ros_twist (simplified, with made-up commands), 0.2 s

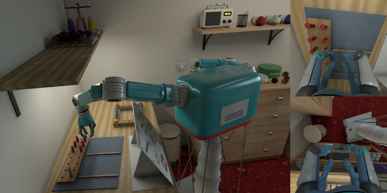R 367 -136 147, -2 1 -100, -50 87 2, 40, tips 0 -27 123, 27 0 123, 0 26 123, -26 0 123. L 251 678 130, 1 -1 -100, 41 -91 1, 27, tips 0 20 123, 20 0 123, 0 -20 123, -20 0 123. Base. Camera -718 775 792, 81 -38 -44, -45 -89 -5

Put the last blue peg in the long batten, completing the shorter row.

right_twist: {linear: {x: 0.000, y: 0.000, z: 0.000}, angular: {x: 0.00, y: 0.00, z: 0.00}}
right_gripper: {position: 0.040}
right_thumb: {thumb_x: 0.000, thumb_y: 0.000, thumb_z: 0.000}
right_index: {index_x: 0.000, index_y: 0.000, index_z: 0.000}
right_middle: {middle_x: 0.000, middle_y: 0.000, middle_z: 0.000}
right_ring: {ring_x: 0.000, ring_y: 0.000, ring_z: 0.000}
left_twist: {linear: {x: -0.183, y: 0.157, z: -0.001}, angular: {x: 0.00, y: 0.00, z: 0.00}}
left_gripper: {position: 0.027}
left_thumb: {thumb_x: 0.000, thumb_y: 0.000, thumb_z: 0.000}
left_index: {index_x: 0.000, index_y: 0.000, index_z: 0.000}
left_middle: {middle_x: 0.000, middle_y: 0.000, middle_z: 0.000}
left_ring: {ring_x: 0.000, ring_y: 0.000, ring_z: 0.000}
cmd_vel: {linear: {x: 0.000, y: 0.000}, angular: {z: 0.00}}
